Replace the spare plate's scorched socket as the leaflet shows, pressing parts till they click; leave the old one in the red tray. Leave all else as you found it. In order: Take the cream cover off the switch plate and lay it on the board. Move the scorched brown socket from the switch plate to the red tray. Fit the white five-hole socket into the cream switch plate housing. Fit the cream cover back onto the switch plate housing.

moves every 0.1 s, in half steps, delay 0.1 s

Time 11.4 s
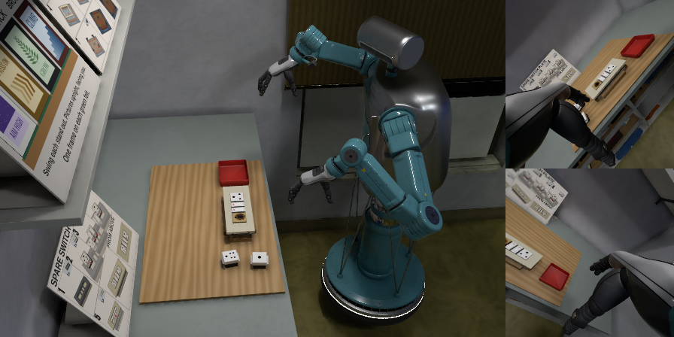C538 R525717642500600500400500508096t515488623i521606624m504606625e556702705 L548758548500600500600500492096t515512623i521394624m504394625e623752517

hold
B502503501
B505511505
B510522509
B516533514
B520542517
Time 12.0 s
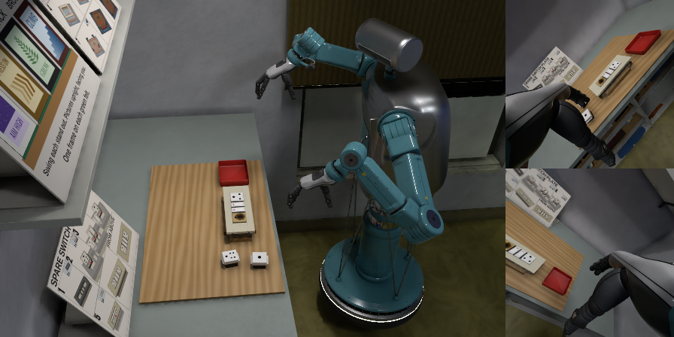C538 R522717634500600500400500506096t515488623i521606624m504606625e552702699 L546758541500600500600500494096t515512623i521394624m504394625e622752513

B523549520
B525554522
B526556524
B526556524
B525555523
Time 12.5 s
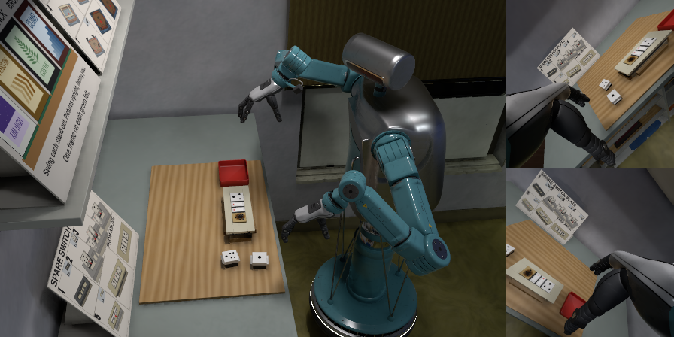C538 R508717595500600500400500498096t515488623i521606624m504606625e534702665 L540758504500600500600500502096t515512623i521394624m504394625e618752485

B524551521
B521545519
B517537516
B513528512
B508517507
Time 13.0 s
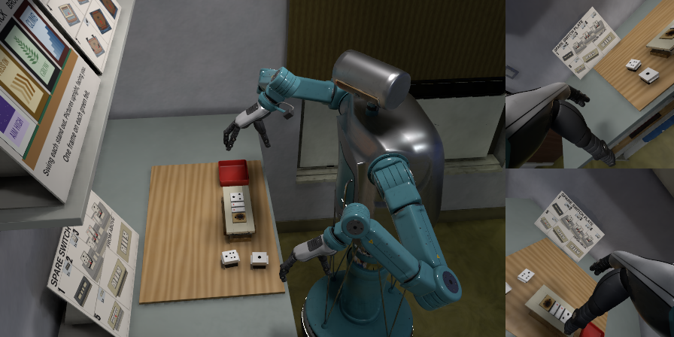C538 R498717561500600500400500490096t515488623i521606624m504606625e518702631 L537758472500600500600500510096t515512623i521394624m504394625e617752457

hold
hold
hold
hold
hold
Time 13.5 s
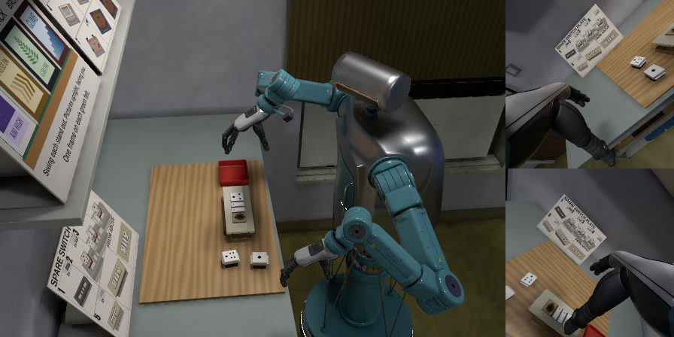C538 R498717558500600500401500490096t515488623i521606624m504606625e516702625 L537758470500600500599500510096t515512623i521394624m504394625e617752453

hold
hold
hold
hold
R498524508e496502521
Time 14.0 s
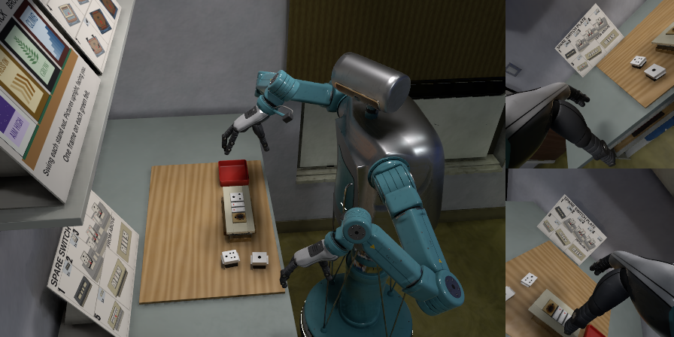C538 R498717557500600500401500489096t515488623i521606624m504606625e516702625 L537758469500600500599500510096t515512623i521394624m504394625e617752453

R494550517e493500541
R490576527e492502555
R490590531e494500563
R489598534e497500559
R487596535e497508552
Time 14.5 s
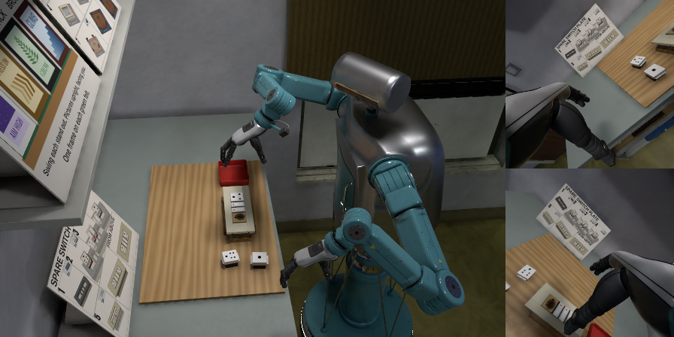C538 R496735563500600500401500489096t515488623i521606624m504606625e515702636 L537758469500600500599500510096t515512623i521394624m504394625e617752453

R487596535e494530550
R488598536e492544543
R490598535
R489598534
R488596532e496568534
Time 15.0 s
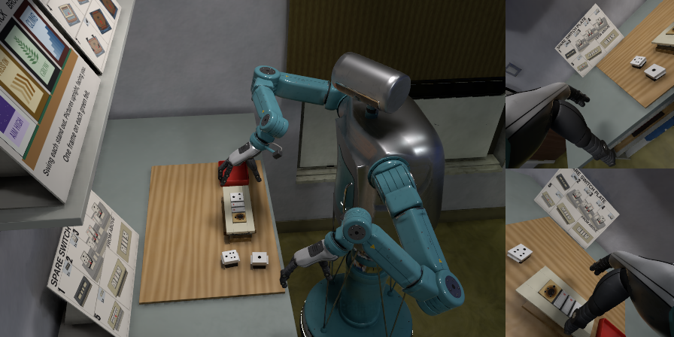C538 R492761572500600500401500489096t515488623i521606624m504606625e513710648 L537758469500600500599500510096t515512623i521394624m504394625e617752453

R488594532
R491578528
R493556520
R497530511
hold
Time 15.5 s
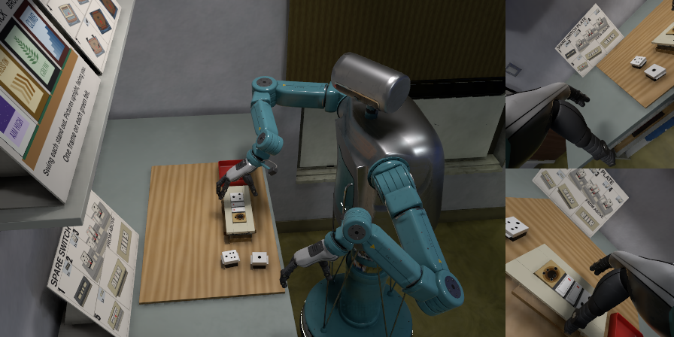C538 R490781579500600500401500489096t515488623i521606624m504606625e513724655 L537758469500600500599500510096t515512623i521394624m504394625e617752453

hold
hold
R501508486
R501520474500502500500
R502532471
R502536478
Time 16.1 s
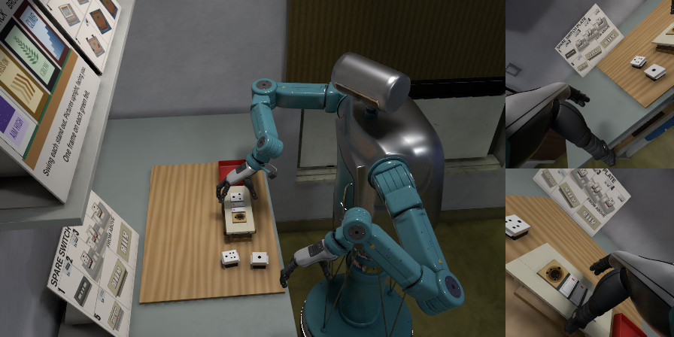C538 R490783577500600500400500490096t515488623i521606624m504606625e513727653 L537758469500600500599500510096t515512623i521394624m504394625e617752453

R500532488
R501524497e501506493
hold
R500502500
hold
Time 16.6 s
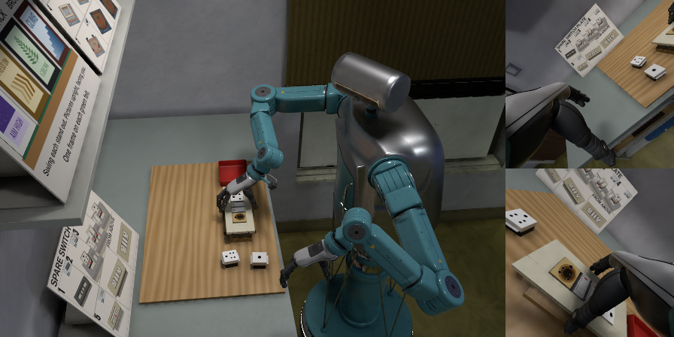C538 R490790574500600500400500490096t515488623i521606624m504606625e513730649 L537758469500600500599500510096t515512623i521394624m504394625e617752453

hold
Rt500502501i500498501m500497500
Rt500508501i500492501m500492500
Rt500511501i500489501m500488500
Rt500512500i500487500m500488500
Rt500506501i500498501m500499500
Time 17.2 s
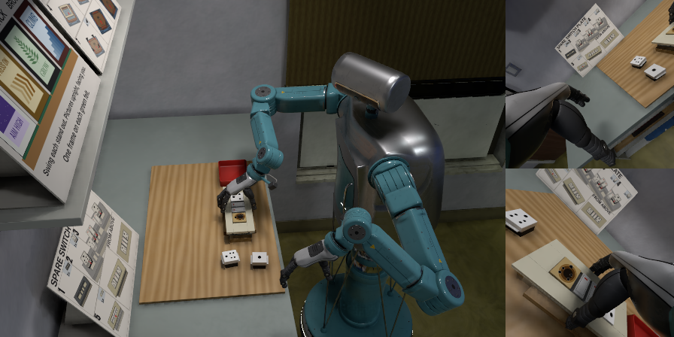C538 R490790574500600500400500490090t515494624i521599625m504599625e513730649 L537758469500600500599500510096t515512623i521394624m504394625e617752453

Rt500518503i499491503m500496501
Rt501530502i499482503m500492501
Rt501534501i499477502m500489500
Rt501533500m500488500
hold
hold
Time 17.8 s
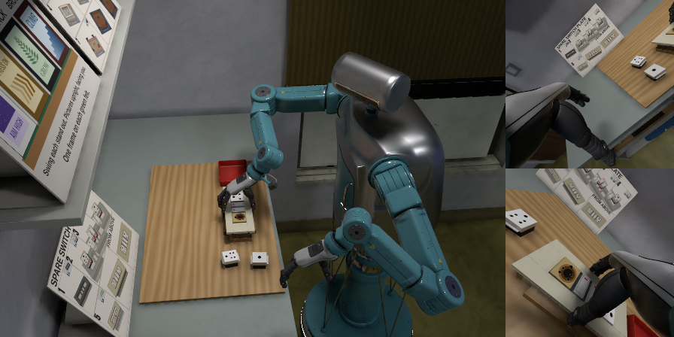C538 R490790574500600500400500490086t515497625i521598626m504598626e513730649 L537758469500600500599500510096t515512623i521394624m504394625e617752453

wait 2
R500496500
R500490500
R500482500
R500476500
R500476500
R500474500
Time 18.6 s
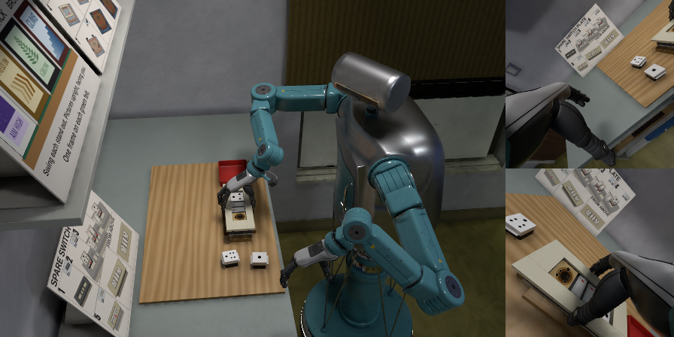C538 R490786574500600500400500490086t515497625i521598626m504598626e513728649 L537758469500600500599500510096t515512623i521394624m504394625e617752453

R500472500
R496472500
R477480499
R452488497
R425494494e498492488
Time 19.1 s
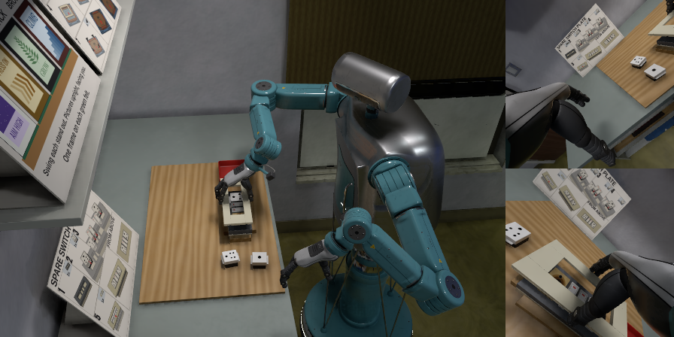C538 R487780574500600500400500490086t515497625i521598626m504598626e513725650 L537758469500600500599500510096t515512623i521394624m504394625e617752453

R407498490e497494479
R400502490e498502476
R404508492e498508469
R424534495
R445558497
